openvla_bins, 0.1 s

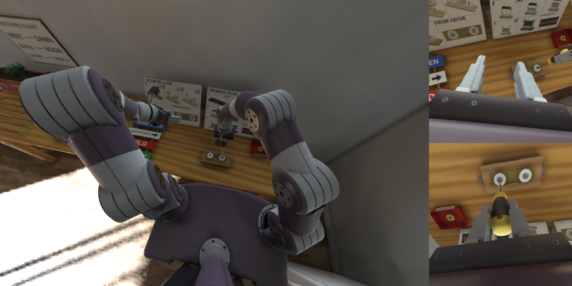R 48 -4 768, 1 51 86, -98 -15 10, 31. L -195 -124 669, 39 -8 92, 81 51 -30, 50. Base. Camera 884, 0 -52 -86

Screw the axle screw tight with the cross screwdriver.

127 128 128 127 107 93 58 128 128 128 128 128 128 136 128 128 128
